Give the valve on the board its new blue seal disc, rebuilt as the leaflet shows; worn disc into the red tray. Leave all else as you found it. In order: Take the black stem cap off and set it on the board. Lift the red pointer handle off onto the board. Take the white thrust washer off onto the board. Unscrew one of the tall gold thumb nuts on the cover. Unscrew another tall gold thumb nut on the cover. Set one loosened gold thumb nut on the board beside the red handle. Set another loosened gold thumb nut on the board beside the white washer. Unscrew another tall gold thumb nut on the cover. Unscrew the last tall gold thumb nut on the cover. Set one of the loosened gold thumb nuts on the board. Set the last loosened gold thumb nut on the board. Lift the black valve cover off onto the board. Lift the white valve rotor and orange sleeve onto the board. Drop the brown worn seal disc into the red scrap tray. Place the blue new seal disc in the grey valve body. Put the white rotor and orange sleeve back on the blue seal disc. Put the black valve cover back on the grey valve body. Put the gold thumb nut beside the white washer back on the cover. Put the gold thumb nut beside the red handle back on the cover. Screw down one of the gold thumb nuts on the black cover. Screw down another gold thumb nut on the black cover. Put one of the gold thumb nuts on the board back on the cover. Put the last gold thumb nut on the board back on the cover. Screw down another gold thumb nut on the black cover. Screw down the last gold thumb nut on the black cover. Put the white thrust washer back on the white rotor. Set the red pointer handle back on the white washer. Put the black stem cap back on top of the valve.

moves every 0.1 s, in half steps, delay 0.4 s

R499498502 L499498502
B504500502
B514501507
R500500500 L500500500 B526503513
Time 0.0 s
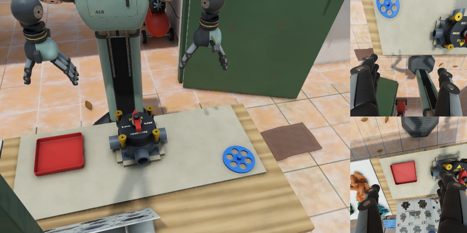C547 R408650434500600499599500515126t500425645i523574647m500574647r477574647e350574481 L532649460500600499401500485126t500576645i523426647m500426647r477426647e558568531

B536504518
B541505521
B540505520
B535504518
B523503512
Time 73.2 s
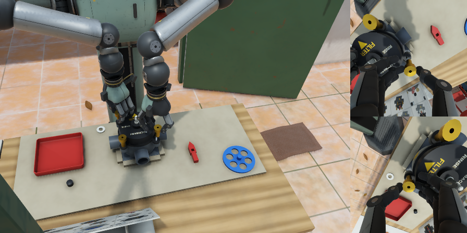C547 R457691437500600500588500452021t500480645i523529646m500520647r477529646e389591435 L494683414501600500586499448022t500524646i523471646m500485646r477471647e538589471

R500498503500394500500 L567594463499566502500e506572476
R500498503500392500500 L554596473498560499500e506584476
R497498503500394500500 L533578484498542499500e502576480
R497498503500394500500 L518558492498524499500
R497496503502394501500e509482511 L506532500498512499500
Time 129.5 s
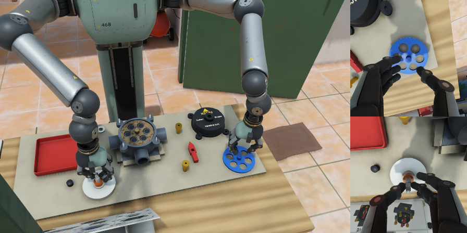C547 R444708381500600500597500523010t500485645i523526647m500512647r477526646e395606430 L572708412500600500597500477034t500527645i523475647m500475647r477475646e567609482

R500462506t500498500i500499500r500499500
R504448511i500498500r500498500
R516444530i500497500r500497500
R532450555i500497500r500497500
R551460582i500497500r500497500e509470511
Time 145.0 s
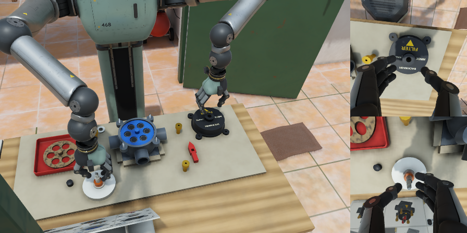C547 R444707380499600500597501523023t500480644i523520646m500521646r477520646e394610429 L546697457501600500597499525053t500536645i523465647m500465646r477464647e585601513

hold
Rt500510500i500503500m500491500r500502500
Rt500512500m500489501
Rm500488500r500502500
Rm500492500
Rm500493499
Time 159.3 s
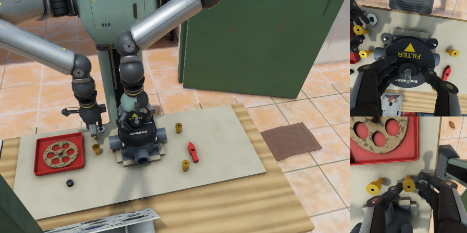C547 R432715434500600500477500597021t500480645i523529647m500519647r477529647e371601434 L474691428501600502596499527061t500536645i523467646m500458647r477468646e528588468

R523440504500430500500 L500464503r500500501
R529444507500424500500e526454512 L502452501m500503500r500502500
R534446506500422500500e533454513 L507444498500504500500r500503500
R539448507500420500500 L517444493500512500500
R542450507500420500500 L536458481499530502500
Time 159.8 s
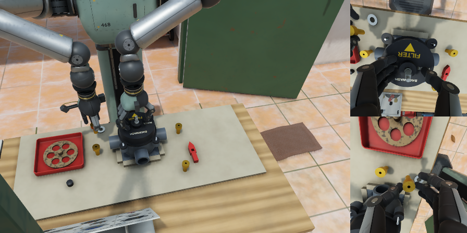C547 R434704434501600500448500585021t500480645i523529647m500519647r477529647e370594437 L474689428501600502596498527057t500537645i523466646m500462646r477462647e528587468

R542452507500420500500 L555478468499548502500
R544454507500420500500e541464514 L575506457499566502500e515490510
R544460507502424501500e542466516 L587532449497580500500e514502505
R544474507503428500500e543476511 L589552448497588500500e515522492
R539488507501436498500 L582564449499588502500e524552479
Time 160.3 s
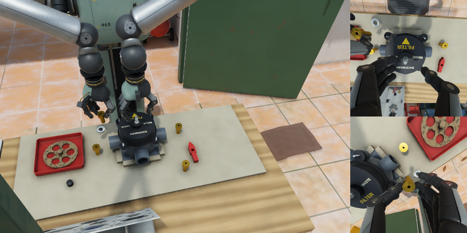C547 R444688435500600500402500521021t500480645i523529647m500519647r477529647e379580441 L479676424501600501599499511054t500537645i523466646m500464647r477465647e531579473

R530496505498450499500 L580572451499588502500e532572472
R519502503500470500500 L578574454500586500500e532586472
R509502502500486500500 L572572457498584499500e521584473
L561562463498572499500e510570480
L545544473498554499500e503556484
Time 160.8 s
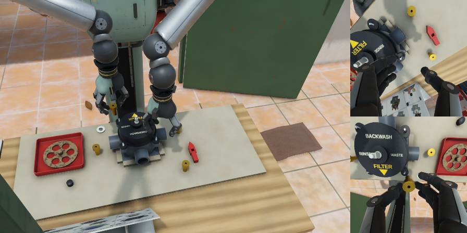C547 R455681437500600500410500457021t500480645i523529647m500519647r477529647e390574444 L502688410500600500580500440054t500537645i523466646m500464647r477465647e537587471

L527526484498534499500e501538490
R499498504 L512512495498518499500e498522493
L503502500
hold
hold
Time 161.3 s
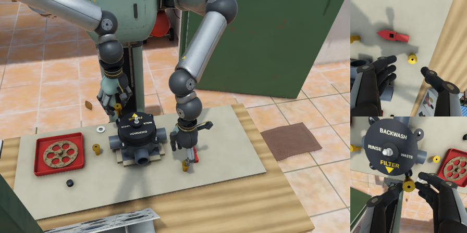C547 R457682437500600500415500448021t500480645i523529647m500519647r477529647e391574444 L518704400500600500531500405054t500537645i523466646m500464647r477465647e541602467

hold
hold
L497498503
hold
L497498503
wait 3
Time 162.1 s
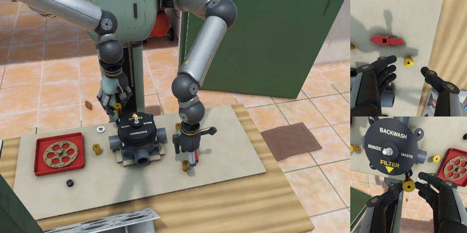C547 R457682437500600500414500448021t500480645i523529647m500519647r477529647e391574444 L519705399500600500524499403054t500537645i523466646m500464647r477465647e541605466

L500508503t500497500i500503500m500503500r500504499
L500518503t500495500i500505500m500505500r500505499
L500530503m500505500r500505500
L500536503t500495500i500505500m500505500r500505500
L500530503t500495500i500504500m500505500r500504500
L499516502t500499500i500501500m500501500r500501500
L499506502t500492498i500504499m500504499r500504499
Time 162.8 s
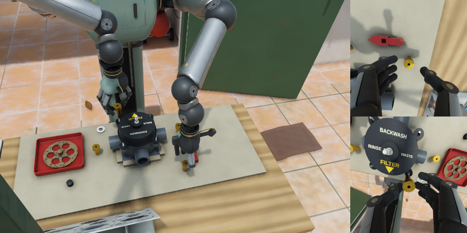C547 R457682437500600500414500448021t500480645i523529647m500519647r477529647e391574444 L519708399500600500524500403049t500534645i523469646m500467647r477468646e541606466

Lt500499500i500501500m500501500r500501500
Lt500496500i500502500m500503500r500502500
Lt500490498i500506499m500506499r500505499
Lt500493500i500497500m500509500r500497500
Lt500494501
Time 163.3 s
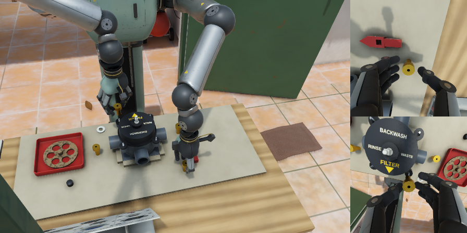C547 R457682437500600500414500448021t500480645i523529647m500519647r477529647e391574444 L519714399500600500524500403037t500527644i523474646m500473646r477473646e540610465

Lr500495501
L499498504t500497502m500504501
Lt500496501m500506500
Lt500495500m500508499
Lt500494499m500509498
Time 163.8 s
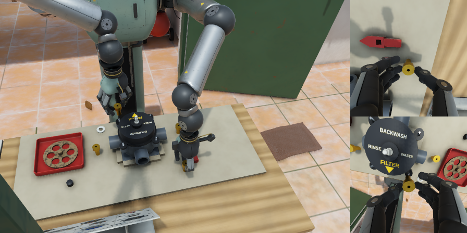C547 R457682437500600500414500448021t500480645i523529647m500519647r477529647e391574444 L519714399500600500524499403024t500521645i523472646m500480647r477471646e540610465

Lt500493498m500510497
Lt500493497m500510496
hold
hold
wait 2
R499504504497498503500 L500492503
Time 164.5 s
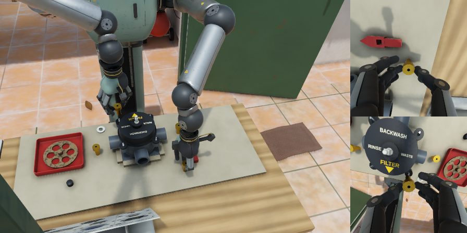C547 R457682437500600500414500448021t500480645i523529647m500519647r477529647e391574444 L519714399500600500524499403021t500520646i523471646m500481647r477471647e541610465

R499512504495498506500 L499486502500498500500
R500520506495496506500 L495474503499488502500
R499524504496486505500 L489464509499476502500
R497522503500456503500 L481458515500460500500
R497514503503424503500 L473456519501444498500
R497508503504402501500 L467456519500434500500
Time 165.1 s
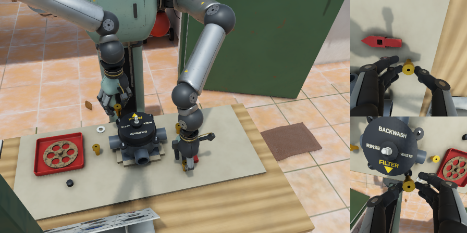C547 R457683437498600499415497448021t500480645i523529647m500519647r477529647e393574444 L519713399500600500524500403021t500520645i523471646m500481647r477471647e541609465

R496508502506392502500e515488510 L467456522500428500500
R497510503505402504500e518488510 L467456522500426500500e493480502
R499510502503424503500e514494505 L467456522500426500500e485462502
R499508502501484498500e501506496 L466456523500426500500e482460503
R499506502501544496500 L465458522500428500500e483464504
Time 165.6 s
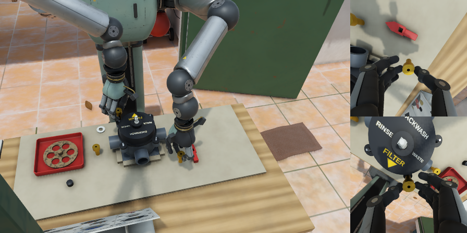C547 R457689438496600497461496408021t500480645i523529647m500519647r477529647e398573445 L513701403500600499567499426021t500520645i523471646m500481647r477471647e544606467

R500504503501586493500 L465458522500426500500e485472502
R500500503501610493500t500500501m500497498 L467458522500426500500e483470504
R502500501501620496500m500496497 L466458523500424500500e480468504
R502500501500620497500m500495497 L465462522502426501500e480470504
R502502501498620499500t500503499m500493497 L465472522502432501500e479474503
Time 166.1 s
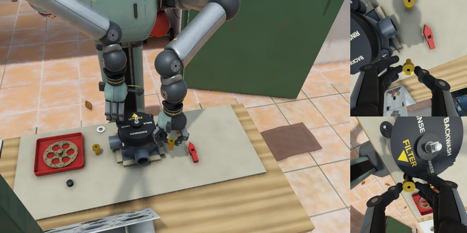C547 R457691437497600498487497401021t500480645i523529647m500519647r477529647e399573445 L505691408500600499598499479021t500520645i523471646m500481647r477471647e542597469

R502500501500620500500t500504498m500491498 L467482522500440500500e483484501
R502498501500618500500t500506497m500489499 L476490519500456500500
R502498501497618500500 L485496514500472500500
R501500498497620500500t500502499m500498500 L493500508500486500500
R500500500500620500500t500503499m500497499e495520490
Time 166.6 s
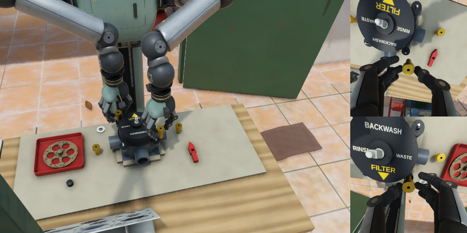C547 R457692437500600500406500465023t500479646i523529647m500520646r477529647e393580440 L495682413500600500589500545021t500520645i523471646m500481647r477471647e538588471

R500500500500620500500t500504499
R499500502499618502500t500506499m500494498 L500498500500500500500
R499498502499618502500t500507499m500492497
R499500502499620502500t500508499m500490496e497520492
R499500502499618502500 L500496503
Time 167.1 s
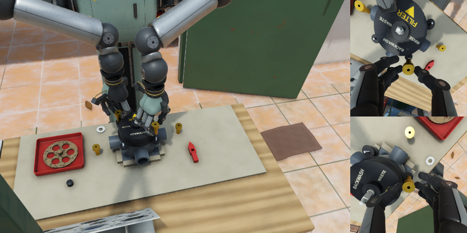C547 R457692437501600500427500569023t500479645i523529647m500520647r477529647e390587437 L491681416501600500576499565021t500520645i523471646m500481647r477471647e538588471

R497498503499618502500e498516493
R497498503499620502500e502496501
R497500503498620499500e503496503
R503498500497620500500t500500499m500498500
R506500490497622500500t500500498m500499501r500491498e506500500
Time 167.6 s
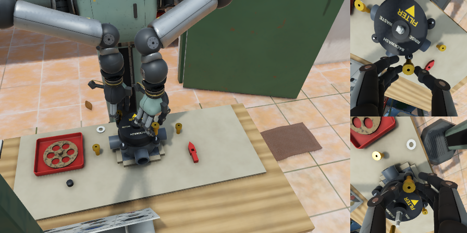C547 R457692437500600500539500592022t500480646i523529647m500520647r477529647e389593434 L492681416501600500576499565021t500520645i523471646m500481647r477471647e537588471

R507504483496624502500t500497499r500489498e504494501 L504504495
R506506478496626502500t500498500m500502501r500497500e507506498
R502502491500624503500e501516493
R499494502499618502500m500495498e502496501
R498494506497598500500t500503500m500495498e505490504
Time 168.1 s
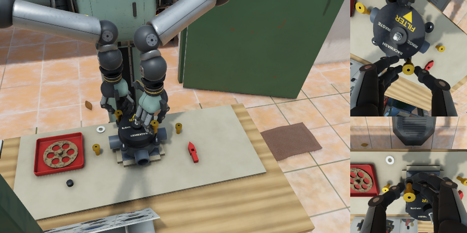C547 R456691440500600501598500520016t500482645i523529647m500516646r477530646e388592435 L491680417501600500576499565021t500520645i523471646m500481647r477471647e537588470

R499494507497568500500t500506500m500494498
R500496506500536500500t500508499m500492497
Rt500508499m500490497
R500498503500502500500t500507498m500487496
Rt500507497m500484495
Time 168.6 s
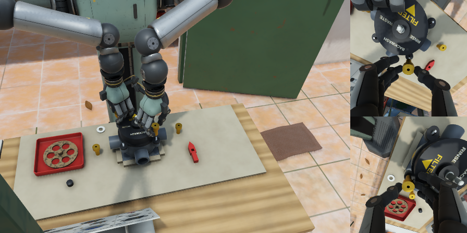C547 R457691437500600500559500420023t500479645i523529647m500520647r477526646e389592434 L491681416501600500576499565021t500520645i523471646m500481647r477471647e538588470

R500498503
hold
hold
hold
hold
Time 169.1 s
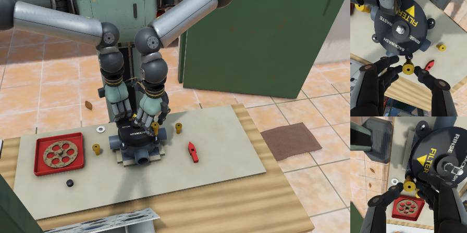C547 R457691437500600500551500414022t500481646i523529647m500521647r477526646e389592434 L492681416501600500576499565021t500520645i523471646m500481647r477471647e537588470

L502498504
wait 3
Rt500500499m500499500 L499504504
Rt500499500m500499500 L499512504499498502500
Ri500501500m500501500 L500520503500492503500
Rr500501500 L500524503502482501500
Rt500499500i500502500m500500499r500502500 L500520503500450500500e499518492
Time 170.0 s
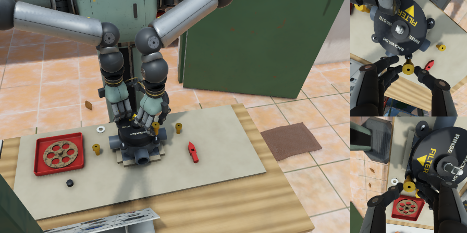C547 R457691437500600500551500414022t500480645i523529647m500521647r477526646e389592434 L492681416501600500576499565021t500520645i523471646m500481647r477471647e538589471

Ri500502500m500500499r500503500 L500512503498418499500e497508495
Rt500494500i500505500m500505499r500506500 L500508503500396500500e500514494
R500498503500496500500t500489499i500507500m500510499r500508500 L499508504500390500500e505528491
R499498502500472500500t500490500i500505500m500508500r500506501 L500510503500406500500e505528491
R500500500500444500500i500502500m500504500r500503501 L500510503500432500500
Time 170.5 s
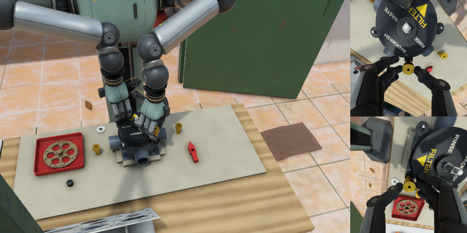C547 R457691437500600500551500414026t500479645i523531647m500522647r477528646e389592434 L492687416500600500548500588021t500520645i523471646m500481647r477471647e539592469

R500500503501414498500t500497500r500500501e505484507 L500508503500492500500
R500498503501392498500i500498500r500498500 L500506503500552500500
R497498503500386500500r500497500 L497502503500592500500
R499500502500380500500i500497500r500497500e509480508 L499502502498612499500e480476501
R500500500501380498500i500497500r500497500 L499502502500618500500
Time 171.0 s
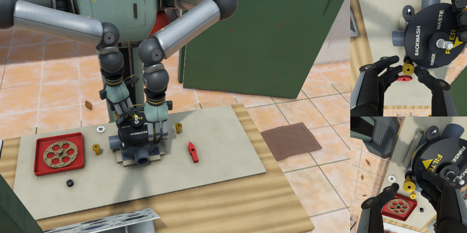C547 R457691437500600500580500441044t500469645i523536647m500530647r477535647e389590435 L492690416499600501486499599021t500520645i523471646m500481647r477471647e541597468

R499498502501380498500i500496500r500497500 L499502502500620500500
R499498502500382500500e509480511 L499502502500620500500
R499498502500380500500i500497500 L499500502500620500500
R499498502500380500500e511478512 L499500502500620500500
R499500502500382500500 L499500502500618500500
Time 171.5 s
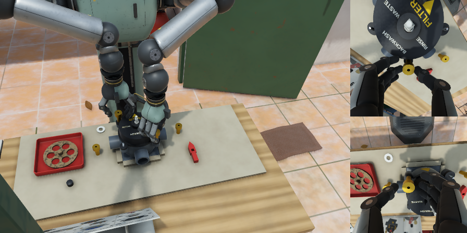C547 R457691437500600500589500545044t500468645i523533647m500530647r477531647e390585437 L492690416500600500574500567021t500520645i523471646m500481647r477471647e537591469

R499500502502380501500e515480510 L499500502500618500500
R499498502503378500500 L499500502500620500500
R500498500501380498500e512478513 L499500502500618500500
R499500502501382498500 L499500502500616500500
R499498502500384500500 L499500502500616500500e471476506
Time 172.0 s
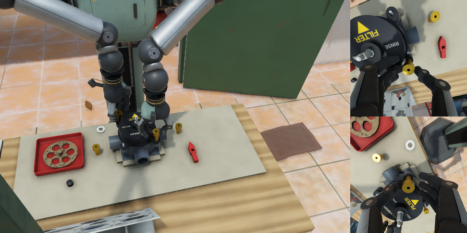C547 R457691437500600500499500600044t500468645i523530647m500530647r477530647e393579441 L492690416500600500593500464021t500520645i523471646m500481647r477471647e533584471

R499498502500386500500 L499500502500614500500e476484503
R500498503501388498500 L499500502500612500500e490498499
R500498500501388498500 L499500502500610500500e500506497
R500500500501386498500 L499500502500612500500e497504497
R499500502500388500500e509496502 L499500502500612500500e497502497
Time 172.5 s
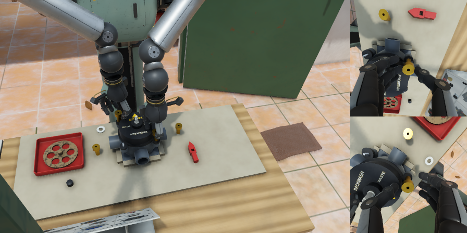C547 R457691437500600500415500553044t500468645i523530647m500530647r477530647e395574444 L492690416500600500521500402021t500520645i523471646m500481647r477471647e528578473

R499498502500386500500 L499500502500614500500e500504497
R499498502501386498500e503502500 L499500502502612501500e497502497
R499498502501386498500e501506496 L499498502502612501500t500500499m500502500e497502497
R502500501501386498500 L499498502500612500500m500503500e500504497
R500500500500400500500 L500498503499610502500m500505499
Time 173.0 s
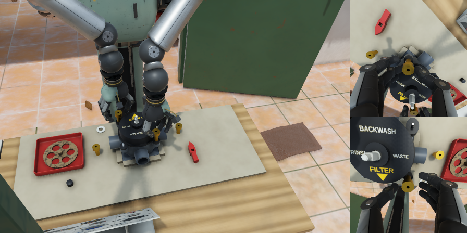C547 R457691437500600500412500452044t500468645i523530647m500530647r477530647e398570447 L492690416500600500425500434021t500520645i523471646m500481647r477471647e527577473

R500498503500418500500 L500496503499612502500t500499500m500508498e494498500
R499498504500444500500 L500494503500604500500m500510497e500504497
R497498503500474500500 L500494503500580500500t500496501m500511496e501506496
R499498502 L497496503500554500500
L497496503500526500500
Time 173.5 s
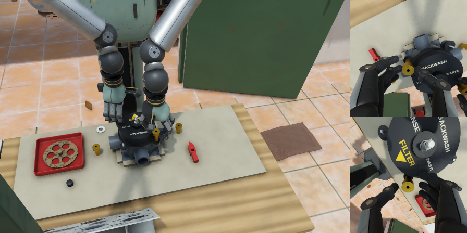C547 R457691437500600500500500400044t500468645i523530647m500530647r477530647e401568449 L492690416500600500409500542023t500521645i523471646m500480647r477471647e526576473

hold
Lt500498498m500502499
Lt500497496m500503498
Rt500504500i500497500m500497500r500497500 Lt500498498m500502499
Rt500507500i500493500m500493500r500493500 Lt500500501m500501500
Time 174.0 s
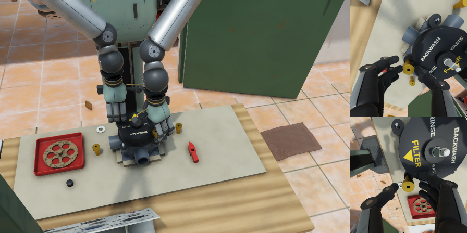C547 R457691437500600500512500401044t500468645i523530647m500530647r477530647e401567450 L492690416500600501435500576022t500521646i523471646m500481647r477471647e526576473

R500498503500502500500t500510500i500490500m500490500r500490500 L500498503500498500500t500501502m500501500
Rt500502500i500496500m500496500r500497500 Li500499500m500501500r500499500
Rt500510497i500495499m500495499r500495499 Lt500502501i500498500m500500499r500498500
R500498503t500502500i500499500m500499500r500499500 Lt500502500i500497500m500499500r500497500
Rt500505500i500496500m500495500r500495500 Lt500505500i500495500m500496500r500495500
Rt500509497i500495499m500495499r500495499 Lt500510499i500492500m500490499r500492500
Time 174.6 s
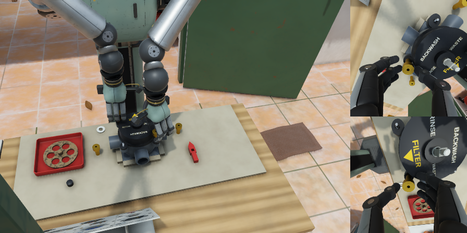C547 R457691437500600500511500401033t500474645i523525647m500525647r477524647e401567450 L492690416500600501434499575025t500521646i523471646m500479647r477471647e526576473

R500498503500512500500t500522490i500488496m500488496r500488496 L499498502500488500500m500492499r500494500
R502498501500536500500t500527486i500486495m500485494r500487495 L499500502500462500500i500496501r500497500e515520492
R500498500500566500500t500521490i500491497m500486495r500492497e486524480 L499500502500434500500t500503499i500500501r500501500e533538487
R500496497497596500500t500519492m500483495r500495499e472538468 L502500501500406500500e544554483
R500496494497614500500t500514495i500500501m500485496r500500501 L502500501500388500500i500503500r500502500
